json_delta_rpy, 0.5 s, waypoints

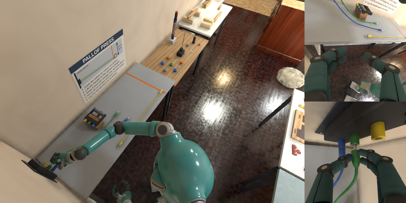R 741 -254 255, 80 -18 -57, 43 -49 76, 13, tips 0 -14 144, 12 14 146, -12 17 147. L 375 -36 163, 18 -84 -52, -88 -37 30, 40, tips 0 29 145, 12 -28 146, -12 -28 146. Base. Camera 281 214 1405, -19 -55 -81, -96 26 4

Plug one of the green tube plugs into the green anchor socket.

{"right": {"position": {"x": 9.3, "y": 9.1, "z": -0.1}, "rotation": {"roll": -0.1, "pitch": -0.1, "yaw": 0.1}, "grip": 0.00, "thumb": {"thumb_x": 0.0, "thumb_y": 19.8, "thumb_z": -9.5}, "index": {"index_x": 0.0, "index_y": -16.9, "index_z": -7.1}, "middle": {"middle_x": 0.0, "middle_y": -19.8, "middle_z": -8.0}}, "left": {"position": {"x": 0.0, "y": 0.1, "z": -0.1}, "grip": 0.32, "thumb": {"thumb_x": 0.0, "thumb_y": 0.3, "thumb_z": 0.1}, "index": {"index_x": 0.0, "index_y": -0.3, "index_z": 0.1}, "middle": {"middle_x": 0.0, "middle_y": -0.3, "middle_z": 0.1}}, "base": {"forward": -0.1, "left": 0.0, "turn_left": 0.0}}
